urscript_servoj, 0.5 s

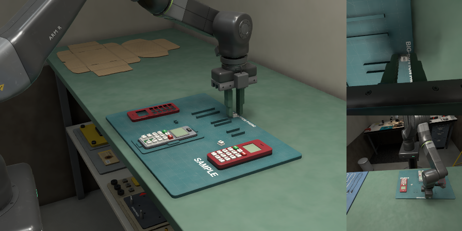R joints -24 66 51 0 63 -70, 703 209 26, 0 0 -100, 100 6 0, 20. Torso joints 455. Base. Camera 197 -777 507, 29 87 -40, 94 -35 -6
servoj([-0.4103, 1.1470, 0.8923, 0.0009, 1.0991, -1.2221])
rq_move(209)
set_torso([0.455])
set_base([0.000, 0.000, 0.0000])

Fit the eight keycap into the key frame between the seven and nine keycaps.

servoj([-0.4102, 1.1488, 0.8910, 0.0007, 1.0991, -1.2219])
rq_move(232)
